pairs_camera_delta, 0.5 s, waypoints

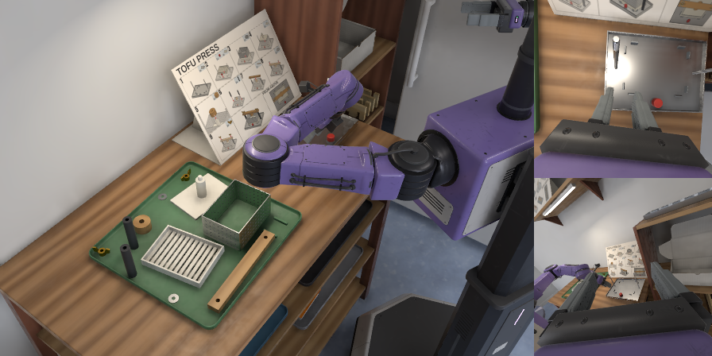R 528 -431 1409, -99 -5 15, 15 -55 82, 94. L 124 -123 1492, -31 45 84, 68 -52 52, 34. Base. Camera 1055, 0 -71 -70

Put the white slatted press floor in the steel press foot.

R: position x=+0 y=+0 z=+0 | L: position x=-137 y=+102 z=-119 rotation rx=-0.6 ry=-4.7 rz=-5.0 grip=-19 | base forward=+0 left=+0 turn_left=+0.0
